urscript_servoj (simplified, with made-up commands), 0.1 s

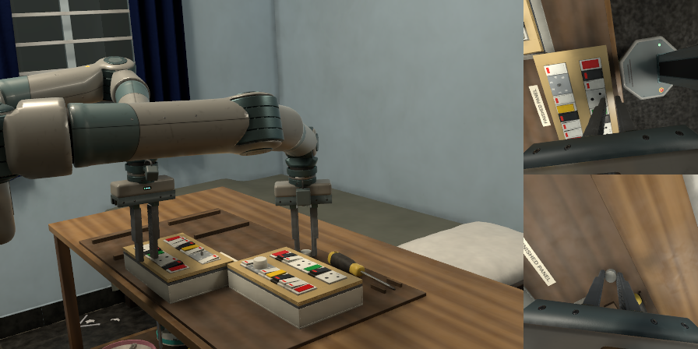R joints 89 13 -109 58 -81 73 -10, 755 -107 28, 0 0 -100, 80 -60 0, 28. L joints 96 15 -108 125 -92 71 18, 404 3 80, -5 -1 -100, -100 1 5, 22. Torso joints 670. Base. Camera -80 -1215 544, 53 81 -23, 83 -56 -6
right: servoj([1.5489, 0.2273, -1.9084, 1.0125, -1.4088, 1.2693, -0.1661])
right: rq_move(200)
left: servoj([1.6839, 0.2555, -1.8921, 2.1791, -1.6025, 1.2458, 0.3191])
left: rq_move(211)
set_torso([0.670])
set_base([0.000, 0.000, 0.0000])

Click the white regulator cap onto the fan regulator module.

right: rq_move(218)
left: servoj([1.6844, 0.2566, -1.8919, 2.1805, -1.6021, 1.2461, 0.3191])
left: rq_move(194)
set_base([0.000, 0.000, -0.0003])
